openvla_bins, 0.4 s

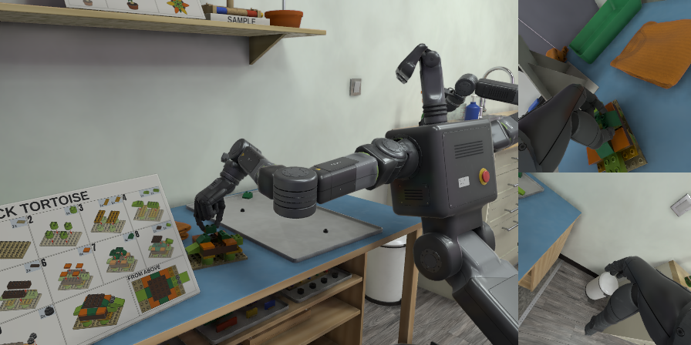R 677 -146 1703, 0 97 23, -58 -19 79, 96, tips 15 -12 123, 21 106 124, 4 106 125, -13 107 122, -28 104 102. L -139 147 1231, 0 97 23, 90 -10 43, 14, tips 14 -27 124, 15 -67 125, 7 -45 62, -10 -43 56, -22 -42 51. Base. Camera 1254, 0 -97 -23

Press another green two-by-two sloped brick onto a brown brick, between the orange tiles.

128 128 128 128 128 128 255 128 128 128 128 128 128 128 128 128 128 128 128 128 128 128 130 134 125 128 121 126 0 128 128 128 128 128 128 128 128 128 128 128 128 128 128 128 128 128 128
